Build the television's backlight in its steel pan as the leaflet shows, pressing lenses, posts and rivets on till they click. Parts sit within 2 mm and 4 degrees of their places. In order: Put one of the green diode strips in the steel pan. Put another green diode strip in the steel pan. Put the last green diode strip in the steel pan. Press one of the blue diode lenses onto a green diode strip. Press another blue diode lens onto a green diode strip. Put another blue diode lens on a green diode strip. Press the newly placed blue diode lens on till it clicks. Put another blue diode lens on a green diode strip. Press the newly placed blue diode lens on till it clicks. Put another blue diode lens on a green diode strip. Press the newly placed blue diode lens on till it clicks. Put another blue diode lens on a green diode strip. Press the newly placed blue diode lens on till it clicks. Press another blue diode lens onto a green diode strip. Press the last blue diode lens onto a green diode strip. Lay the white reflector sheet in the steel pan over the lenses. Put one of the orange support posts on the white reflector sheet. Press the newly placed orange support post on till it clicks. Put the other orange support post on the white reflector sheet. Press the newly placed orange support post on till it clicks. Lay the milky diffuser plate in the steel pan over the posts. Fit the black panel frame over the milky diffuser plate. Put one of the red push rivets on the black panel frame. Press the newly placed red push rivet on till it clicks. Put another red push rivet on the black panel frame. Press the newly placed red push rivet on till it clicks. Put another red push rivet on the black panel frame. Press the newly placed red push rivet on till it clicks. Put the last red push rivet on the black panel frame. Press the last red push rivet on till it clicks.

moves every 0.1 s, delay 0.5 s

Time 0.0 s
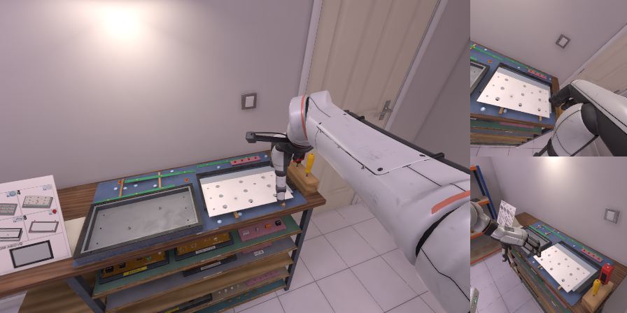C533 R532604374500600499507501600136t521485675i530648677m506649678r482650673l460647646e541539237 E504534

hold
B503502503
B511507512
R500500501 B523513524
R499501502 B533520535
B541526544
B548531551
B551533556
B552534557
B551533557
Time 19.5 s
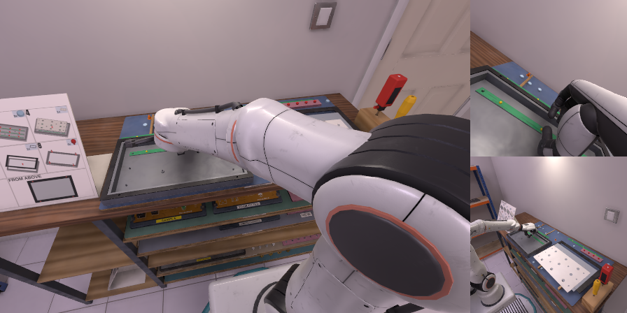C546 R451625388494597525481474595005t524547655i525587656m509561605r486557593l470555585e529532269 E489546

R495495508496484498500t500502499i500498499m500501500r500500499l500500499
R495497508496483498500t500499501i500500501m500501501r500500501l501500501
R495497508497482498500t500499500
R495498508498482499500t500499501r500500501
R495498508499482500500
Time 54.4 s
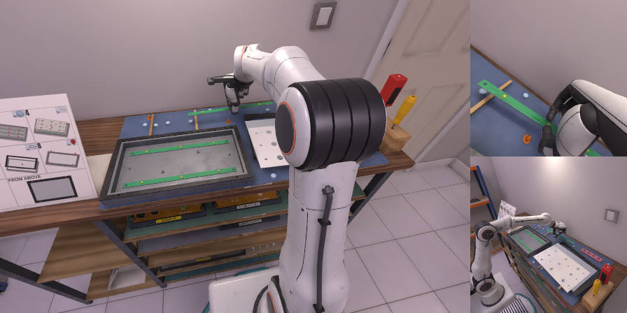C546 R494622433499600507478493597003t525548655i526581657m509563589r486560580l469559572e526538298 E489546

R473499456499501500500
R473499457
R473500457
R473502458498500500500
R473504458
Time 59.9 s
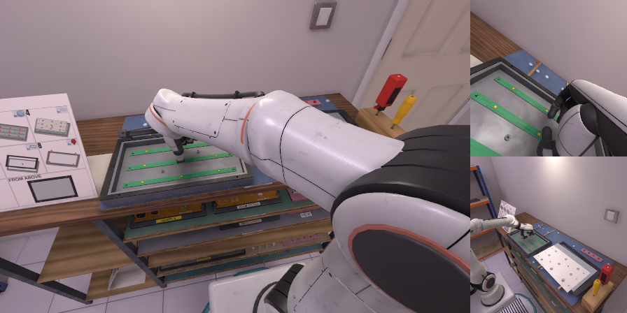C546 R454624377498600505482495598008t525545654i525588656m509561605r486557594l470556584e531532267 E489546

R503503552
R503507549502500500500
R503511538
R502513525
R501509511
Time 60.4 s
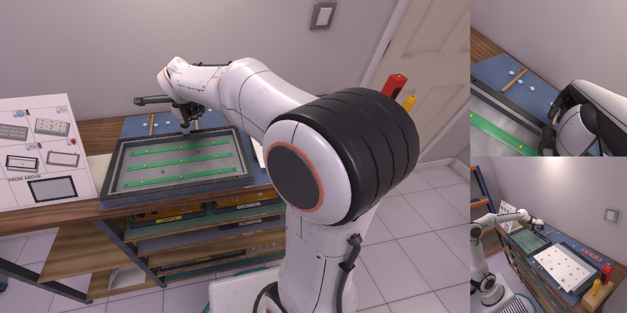C546 R455622404499600503481497598007t524546654i525587656m509562605r486557594l470555584e520535285 E489546

hold
R501498499501500500500
hold
hold
R498506499
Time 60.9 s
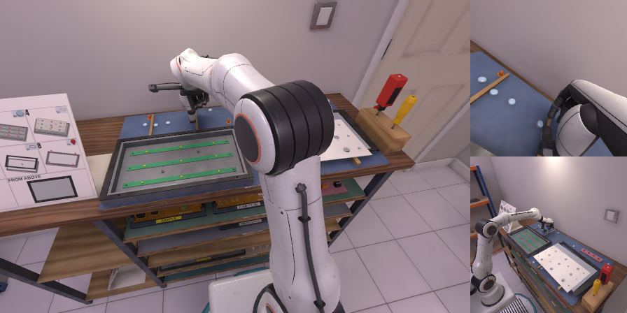C546 R456627427500600503481497598007t524546654i525587656m509562605r486557594l470555585e513542303 E489546

R496511498
R496513498
R498509498
R500506498
R500503499
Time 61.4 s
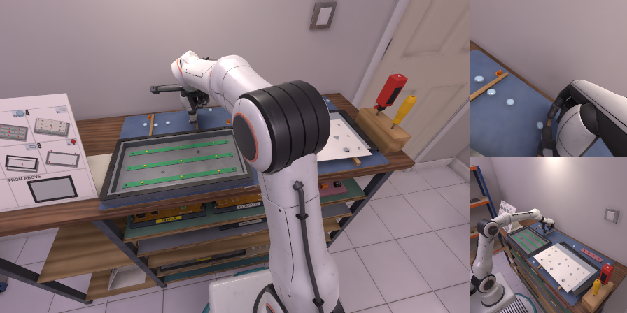C546 R456627428500600504481496598007t524546654i525587656m509562605r486557594l470555585e513542303 E489546

hold
hold
Rt500503500i500498500
Rt500505500i500496500
Rt500505500i500495500
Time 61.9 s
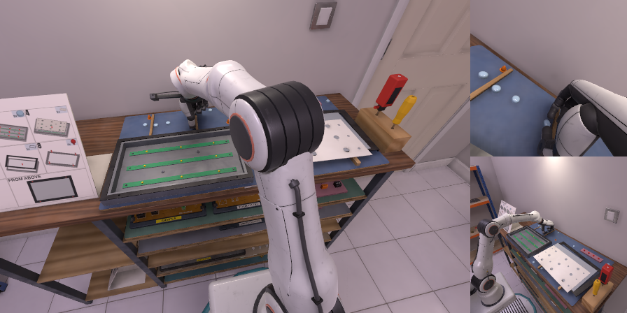C546 R454633427500600504481496598007t524546654i525587656m509562605r486557594l470555585e512543304 E489546

Ri500495500
Rt500502500i501495500
Rt500499499i500499499l500500499
Rt500502498i500497498m500500497r500500497l500500497
Ri500498498m500499495r500500496l501500496
Rt501505499i501496499r500500496l501501496
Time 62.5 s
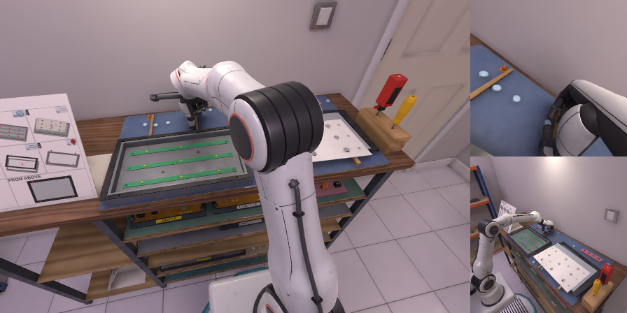C546 R454634427500600504481496598001t525550654i525584656m509562605r486557594l470555585e512543304 E489546

Rt501505498m500500495r500500496l501501496
Rt501506498i501495498m500500495r500500496l501501496
Rt501507497i501494497r500501496
Rt500507497m500500496r500501496l500501497
R501499500m500500496r500501496l500501497
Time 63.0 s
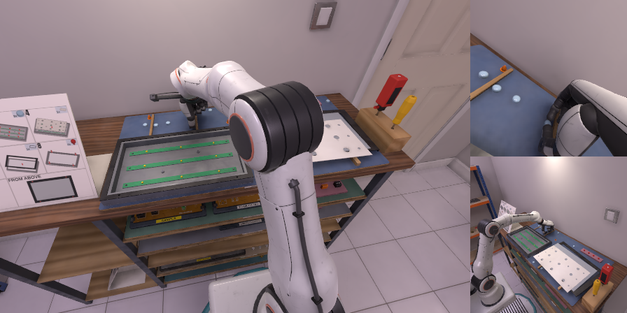C546 R454634427500600504481496598001t524549654i526582656m509561602r486557591l470555582e512543304 E489546

R501496500
R501492499m500501497r499501497l500501497
R501484496
R501477491m500502498r499502498l500501498
R502475478
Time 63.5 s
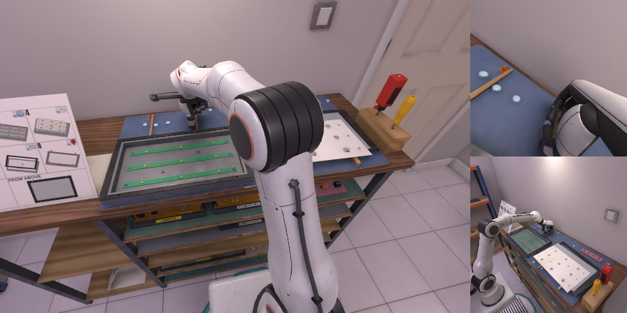C546 R454633427500600504481496598000t525550655i526582657m509561595r486558585l470557577e512543304 E489546

R502479464m500502498r500502499
R503487455
R503495452
R503500451
R503500450
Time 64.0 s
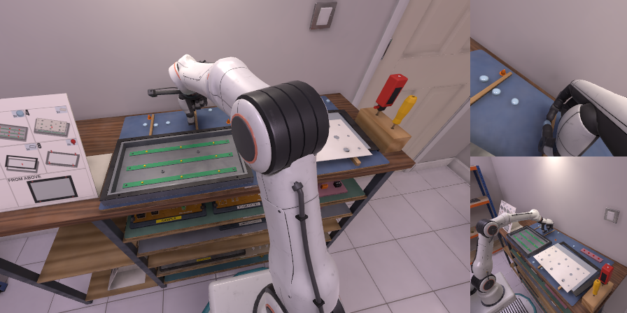C546 R454628426500600504481496598001t525550655i526582657m509562591r486559581l469559573e513542302 E489546

R503500450
R502500450
R502502452
R503504455
R502509466
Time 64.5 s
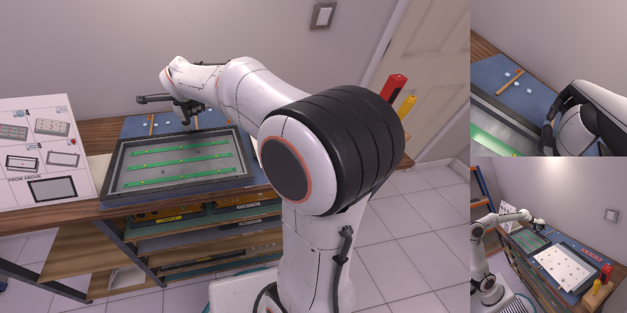C546 R455622403499600505481495598002t525550655i526582657m509564589r486561580l469559572e521534283 E489546

R502512477
R501509489
R501503496
hold
hold
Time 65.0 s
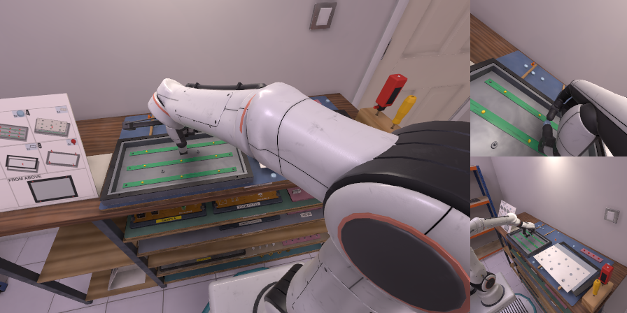C546 R456622377499600506481494598002t525550655i526582657m509564589r486561580l469559572e532532266 E489546

R497504500
R494509499
R495510499
R499508499
R501505500
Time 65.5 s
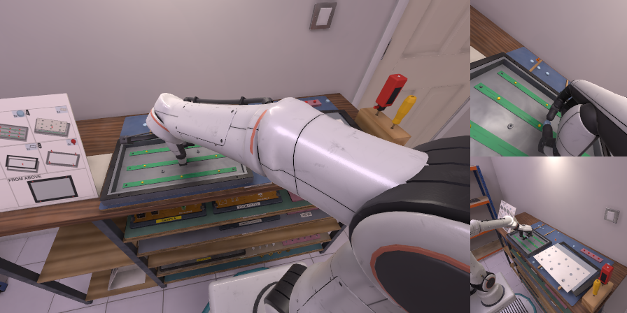C546 R456626371500600504481496598002t525550655i526582657m509564589r486561580l469559572e534532263 E489546

R501503500
R501503500
R501503500
hold
hold
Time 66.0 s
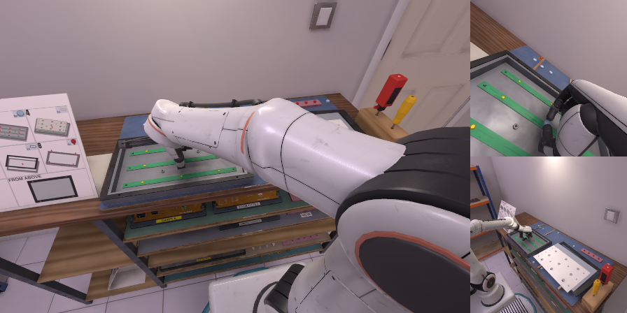C546 R454630371500600504481496598002t525550655i526582657m509564589r486561580l469559572e533532265 E489546

R501503499t501511495i501490495m500499502l500500501
R501505499t502517492i503485492r500500501
R501508499t502519491i503483491m500500501r499500500
R501510499m500500499l501500500
R501512500t502518491r500501499
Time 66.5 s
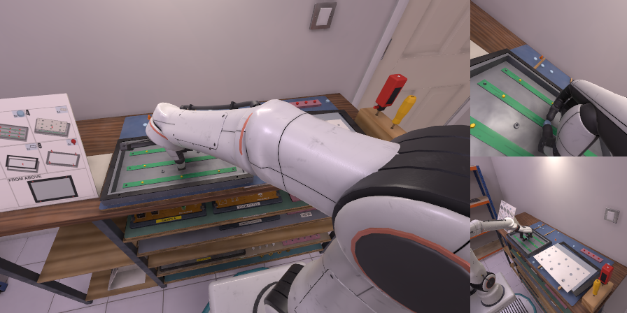C546 R454631371500600504481496598002t525550655i526582656m509564589r486561580l469559572e532532266 E489546

R501513500t501514494i502487494
Rt501505499i501496499r500500499l499500500
R501513499t500500501i500501501m500500501r500499500
Rt500499501i500502501
Rt500498500i499503501l501500500
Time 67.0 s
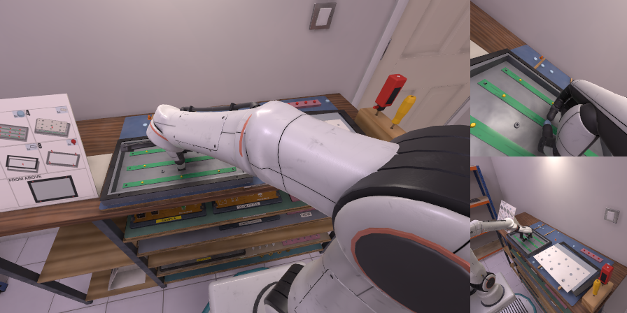C546 R454632371499600505481495598002t525550654i526582656m509564590r485560580l469559573e532532266 E489546

Rt500497501
Rt501496503i500502500
Rt501495504
R501506500t501494504i499502501
R501504500t501493505i499502501
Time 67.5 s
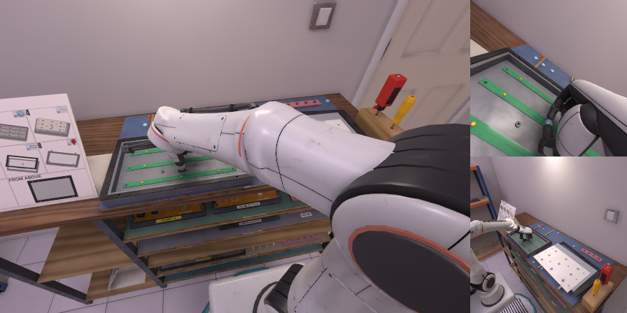C546 R454633371499600505481495598003t525549652i526584656m509564590r486560580l468559573e532532266 E489546

R501501500
R501498500t501493506
R501496499t500496503
R501494499
R501494499t500499500i500499500
R501496500t500503498i500501500m500499506r500499502l500499502
Rt499504498m500499508r500498509l501497507
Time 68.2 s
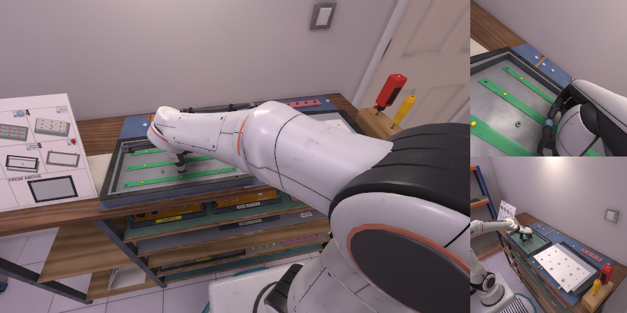C546 R454633371500600504481496598007t525547653i525586656m509564590r486560580l468559573e532532266 E489546

Ri500501500m500500509r500500507l501498505
Rm500500508r500499504l502497505
R500497501m500498505r500500503l502498504
R498488506m499499504
R496478514m499500503r500500503
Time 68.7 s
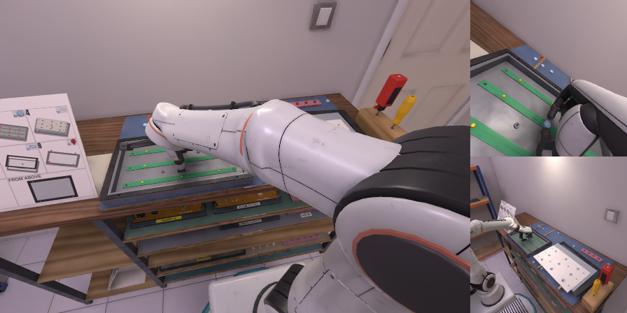C546 R454631371500600504481496598011t525543656i525587656m509563592r486560581l468559573e532532266 E489546

R491477526r500500503l500500502
R486483537
R483490543r500499502l500501502
R484494544
R483497545r500499501
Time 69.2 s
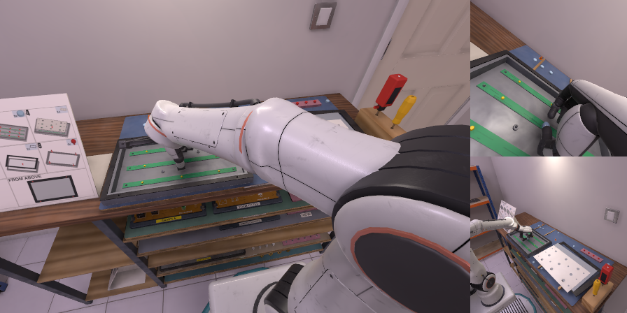C546 R454629372500600504481496598007t524546655i525588656m509561603r486558590l470554581e532532266 E489546

R483499545
R483500544
R484501544
R485504543
R485508540
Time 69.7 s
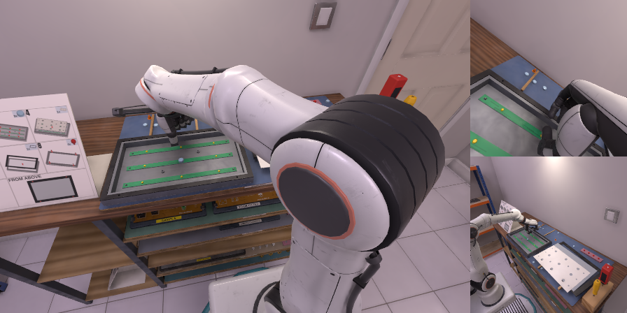C546 R446621392500600503481497598007t524546655i525588656m509562605r486557593l470555584e521534280 E489546

R489512529
R494513518
R498508508
hold
hold
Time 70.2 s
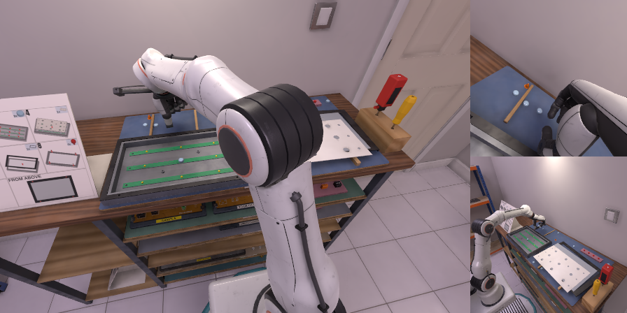C546 R437622416501600502481498598007t524546655i525588656m509562605r486557594l470555584e508542299 E489546

hold
hold
hold
hold
R501498499
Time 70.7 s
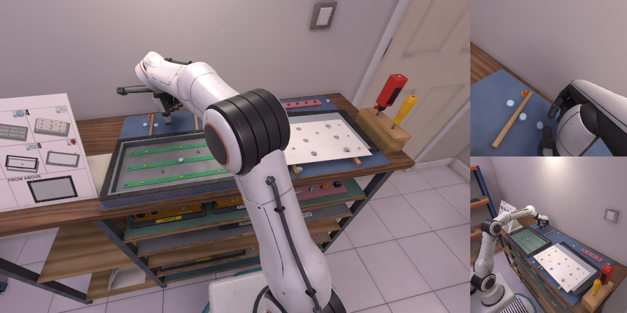C546 R433627425500600503481497598007t524546655i525588656m509562605r486557594l470555584e503548307 E489546

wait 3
R498505499
R495512498
R496514498
R499509499
R501505499
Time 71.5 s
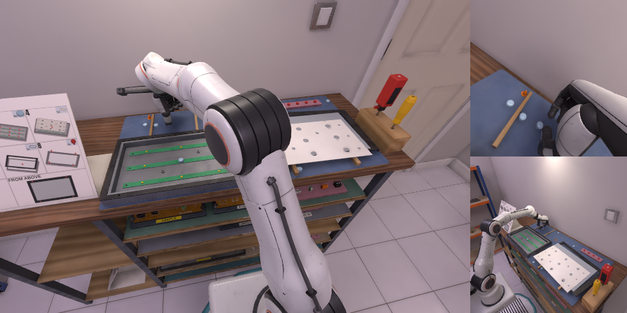C546 R433627425500600504481496598007t524546655i525588656m509562605r486557594l470555584e503547307 E489546

R501502499
R501500499
hold
Rt500504500i500495500
hold
